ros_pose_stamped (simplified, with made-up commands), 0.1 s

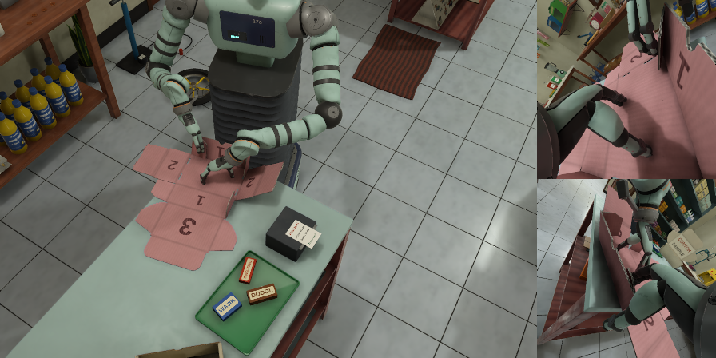R 404 -105 841, 5 10 -99, 81 58 10, 72, tips 13 -2 104, 18 83 105, 4 81 105. L 514 1 813, 1 -3 -100, -43 90 -3, 81, tips 13 9 103, 18 -87 105, 4 -88 106. Base. Camera 1463 382 2180, -58 -13 -80, -23 97 2
right_pose: {position: {x: 0.4041, y: -0.1054, z: 0.8413}, orientation: {x: 0.453, y: 0.890, z: 0.057, w: 0.001}}
right_gripper: {position: 0.0719}
right_thumb: {thumb_x: 0.0127, thumb_y: -0.0024, thumb_z: 0.1044}
right_index: {index_x: 0.0176, index_y: 0.0829, index_z: 0.1050}
right_middle: {middle_x: 0.0036, middle_y: 0.0813, middle_z: 0.1053}
left_pose: {position: {x: 0.5142, y: 0.0008, z: 0.8133}, orientation: {x: -0.219, y: 0.976, z: -0.016, w: 0.004}}
left_gripper: {position: 0.0806}
left_thumb: {thumb_x: 0.0128, thumb_y: 0.0089, thumb_z: 0.1030}
left_index: {index_x: 0.0176, index_y: -0.0873, index_z: 0.1049}
left_middle: {middle_x: 0.0038, middle_y: -0.0880, middle_z: 0.1055}
base: {forward: 0.0000, left: 0.0000, turn_left: 0.000}

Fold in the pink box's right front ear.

right_pose: {position: {x: 0.4048, y: -0.1051, z: 0.8408}, orientation: {x: 0.451, y: 0.891, z: 0.057, w: 0.001}}
right_gripper: {position: 0.0712}
right_thumb: {thumb_x: 0.0128, thumb_y: -0.0024, thumb_z: 0.1043}
right_index: {index_x: 0.0185, index_y: 0.0819, index_z: 0.1050}
right_middle: {middle_x: 0.0036, middle_y: 0.0811, middle_z: 0.1053}
left_pose: {position: {x: 0.5140, y: 0.0013, z: 0.8026}, orientation: {x: -0.218, y: 0.976, z: -0.003, w: -0.003}}
left_gripper: {position: 0.0687}
left_thumb: {thumb_x: 0.0138, thumb_y: 0.0039, thumb_z: 0.1040}
left_index: {index_x: 0.0176, index_y: -0.0877, index_z: 0.1053}
left_middle: {middle_x: 0.0035, middle_y: -0.0883, middle_z: 0.1067}
base: {forward: -0.0001, left: -0.0001, turn_left: 0.000}
